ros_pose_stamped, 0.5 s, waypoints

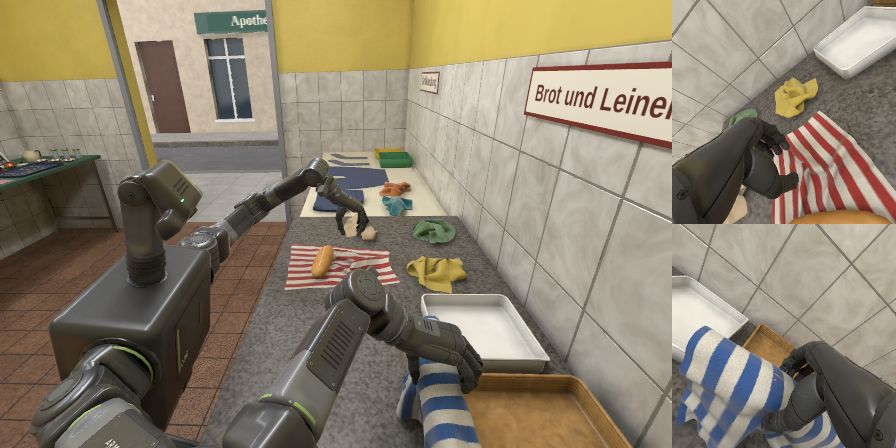R 600 -150 141, 26 -3 -96, 96 -10 27, 60, tips 16 -4 124, 21 72 125, 4 72 125, -13 71 122, -28 68 109. L 481 419 143, 0 0 -100, -100 -1 0, 35, tips 15 -22 124, 21 -72 125, 4 -72 125, -12 -72 122, -27 -75 109. Base. Camera 415 -549 604, 2 91 -41, 100 -3 -3
right_pose: {position: {x: 0.6001, y: -0.1502, z: 0.1411}, orientation: {x: 0.736, y: 0.664, z: 0.090, w: 0.100}}
right_gripper: {position: 0.0604}
right_thumb: {thumb_x: 0.0160, thumb_y: -0.0036, thumb_z: 0.1240}
right_index: {index_x: 0.0208, index_y: 0.0715, index_z: 0.1255}
right_middle: {middle_x: 0.0037, middle_y: 0.0721, middle_z: 0.1252}
right_ring: {ring_x: -0.0129, ring_y: 0.0707, ring_z: 0.1219}
right_little: {little_x: -0.0277, little_y: 0.0679, little_z: 0.1093}
left_pose: {position: {x: 0.4811, y: 0.4188, z: 0.1426}, orientation: {x: -0.709, y: 0.705, z: 0.002, w: 0.001}}
left_gripper: {position: 0.0352}
left_thumb: {thumb_x: 0.0153, thumb_y: -0.0216, thumb_z: 0.1244}
left_index: {index_x: 0.0211, index_y: -0.0715, index_z: 0.1249}
left_middle: {middle_x: 0.0037, middle_y: -0.0722, middle_z: 0.1249}
left_ring: {ring_x: -0.0125, ring_y: -0.0720, ring_z: 0.1219}
left_little: {little_x: -0.0274, little_y: -0.0748, little_z: 0.1090}
base: {forward: 0.0000, left: 0.0000, turn_left: 0.000}

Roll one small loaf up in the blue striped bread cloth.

right_pose: {position: {x: 0.6270, y: -0.1854, z: 0.1487}, orientation: {x: 0.734, y: 0.663, z: 0.097, w: 0.107}}
right_gripper: {position: 0.0456}
right_thumb: {thumb_x: 0.0158, thumb_y: 0.0082, thumb_z: 0.1258}
right_index: {index_x: 0.0205, index_y: 0.0642, index_z: 0.1249}
right_middle: {middle_x: 0.0038, middle_y: 0.0708, middle_z: 0.1249}
right_ring: {ring_x: -0.0127, ring_y: 0.0682, ring_z: 0.1212}
left_pose: {position: {x: 0.4809, y: 0.4188, z: 0.1426}, orientation: {x: -0.709, y: 0.705, z: 0.002, w: 0.001}}
left_gripper: {position: 0.0355}
left_thumb: {thumb_x: 0.0153, thumb_y: -0.0210, thumb_z: 0.1244}
left_index: {index_x: 0.0211, index_y: -0.0716, index_z: 0.1249}
left_middle: {middle_x: 0.0037, middle_y: -0.0723, middle_z: 0.1249}
left_ring: {ring_x: -0.0125, ring_y: -0.0721, ring_z: 0.1219}
left_little: {little_x: -0.0273, little_y: -0.0749, little_z: 0.1089}
base: {forward: 0.0001, left: 0.0000, turn_left: 0.000}
